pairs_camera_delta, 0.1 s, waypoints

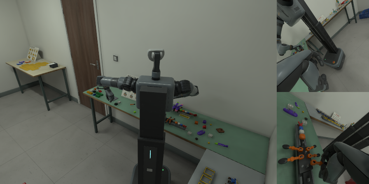R 253 278 1749, 1 89 46, 12 46 -88, 0, tips 16 33 107, 24 50 108, 6 45 63, -14 43 56. L -317 104 1893, 2 90 44, -69 -31 65, 13, tips 17 -26 108, 26 -67 109, 6 -44 74, -13 -40 67. Base. Camera 1889, 0 -89 -46

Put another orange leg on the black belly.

R: position x=+0 y=+4 z=+4 rotation rx=+0.0 ry=+2.8 rz=+1.5 thumb thumb_x=+4 thumb_y=+7 thumb_z=-2 index index_x=-1 index_y=-8 index_z=-6 middle middle_x=+0 middle_y=+0 middle_z=+0 ring ring_x=+0 ring_y=-1 ring_z=+0 | L: position x=+0 y=+0 z=+0 rotation rx=-0.1 ry=+0.3 rz=+0.5 grip=+1 thumb thumb_x=+0 thumb_y=+1 thumb_z=+0 index index_x=+0 index_y=+0 index_z=+0 middle middle_x=+0 middle_y=+0 middle_z=-1 ring ring_x=+0 ring_y=+0 ring_z=-1 | base forward=+0 left=+0 turn_left=+0.0
